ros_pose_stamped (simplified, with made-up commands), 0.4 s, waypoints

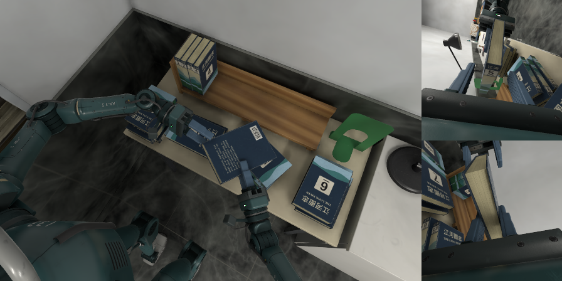R 460 -189 1003, 72 69 11, 6 -22 97, 26. L 479 -64 1029, -5 -97 -22, -6 22 -97, 62. Base. Camera 265 -249 1695, 30 24 -92, 49 -87 -7
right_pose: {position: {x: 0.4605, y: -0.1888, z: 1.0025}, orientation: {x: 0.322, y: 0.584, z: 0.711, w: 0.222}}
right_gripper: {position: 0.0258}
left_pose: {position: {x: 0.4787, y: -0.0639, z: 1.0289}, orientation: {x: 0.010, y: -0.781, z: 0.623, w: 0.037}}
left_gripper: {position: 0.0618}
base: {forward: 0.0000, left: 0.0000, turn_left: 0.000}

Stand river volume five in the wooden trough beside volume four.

right_pose: {position: {x: 0.4602, y: -0.1885, z: 1.0038}, orientation: {x: 0.320, y: 0.582, z: 0.714, w: 0.223}}
right_gripper: {position: 0.0005}
left_pose: {position: {x: 0.4766, y: -0.0933, z: 1.0228}, orientation: {x: 0.011, y: -0.781, z: 0.623, w: 0.035}}
base: {forward: 0.0000, left: 0.0001, turn_left: 0.000}
